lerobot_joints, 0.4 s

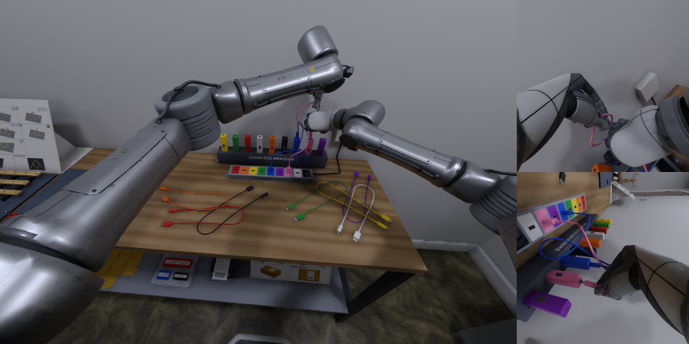R joints 60 52 -55 97 59 -33 -44, 818 -155 181, 81 0 -58, 3 100 4, 0, tips 17 42 136, 18 59 137, 7 48 69, -11 46 61. L joints 95 13 -65 61 54 -68 52, 808 -153 279, 13 -4 -99, -94 31 -14, 0, tips 19 -47 123, 20 -57 124, 7 -49 68, -11 -47 60. Torso joints 652. Base. Head 4 42. Camera 140 4 557, 74 6 -68, 7 -100 0
{"right_j1.pos": 60.3, "right_j2.pos": 52.2, "right_j3.pos": -54.5, "right_j4.pos": 97.4, "right_j5.pos": 59.1, "right_j6.pos": -33.3, "right_j7.pos": -44.1, "right_grip.pos": 0, "right_thumb_x.pos": 16.9, "right_thumb_y.pos": 41.7, "right_thumb_z.pos": 135.7, "right_index_x.pos": 18.1, "right_index_y.pos": 58.6, "right_index_z.pos": 136.5, "right_middle_x.pos": 7.1, "right_middle_y.pos": 48.4, "right_middle_z.pos": 68.7, "right_ring_x.pos": -11.1, "right_ring_y.pos": 45.7, "right_ring_z.pos": 61.2, "left_j1.pos": 94.6, "left_j2.pos": 13.0, "left_j3.pos": -65.1, "left_j4.pos": 60.5, "left_j5.pos": 54.2, "left_j6.pos": -68.3, "left_j7.pos": 52.4, "left_grip.pos": 0, "left_thumb_x.pos": 19.0, "left_thumb_y.pos": -46.8, "left_thumb_z.pos": 122.5, "left_index_x.pos": 19.5, "left_index_y.pos": -57.3, "left_index_z.pos": 124.4, "left_middle_x.pos": 7.1, "left_middle_y.pos": -48.5, "left_middle_z.pos": 67.6, "left_ring_x.pos": -10.7, "left_ring_y.pos": -47.0, "left_ring_z.pos": 60.2, "t1.pos": 652.1, "forward.pos": 0.0, "left.pos": 0.0, "turn_left.pos": 0.0, "pan.pos": 4.2, "tilt.pos": 42.2}

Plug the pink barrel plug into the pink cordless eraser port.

{"right_j1.pos": 57.7, "right_j2.pos": 52.3, "right_j3.pos": -53.1, "right_j4.pos": 99.1, "right_j5.pos": 54.5, "right_j6.pos": -31.6, "right_j7.pos": -42.6, "right_grip.pos": 0, "right_thumb_x.pos": 18.7, "right_thumb_y.pos": 55.2, "right_thumb_z.pos": 131.6, "right_index_x.pos": 19.8, "right_index_y.pos": 45.8, "right_index_z.pos": 132.9, "right_middle_x.pos": 7.1, "right_middle_y.pos": 48.4, "right_middle_z.pos": 68.6, "right_ring_x.pos": -11.1, "right_ring_y.pos": 45.7, "right_ring_z.pos": 61.1, "left_j1.pos": 94.6, "left_j2.pos": 12.9, "left_j3.pos": -65.1, "left_j4.pos": 60.5, "left_j5.pos": 54.2, "left_j6.pos": -68.3, "left_j7.pos": 52.4, "left_grip.pos": 0, "left_thumb_x.pos": 20.0, "left_thumb_y.pos": -56.8, "left_thumb_z.pos": 118.5, "left_index_x.pos": 21.6, "left_index_y.pos": -46.4, "left_index_z.pos": 118.2, "left_middle_x.pos": 7.1, "left_middle_y.pos": -48.6, "left_middle_z.pos": 67.5, "left_ring_x.pos": -10.8, "left_ring_y.pos": -47.1, "left_ring_z.pos": 60.2, "t1.pos": 652.0, "forward.pos": 0.0, "left.pos": -0.1, "turn_left.pos": 0.0, "pan.pos": 4.2, "tilt.pos": 42.2}
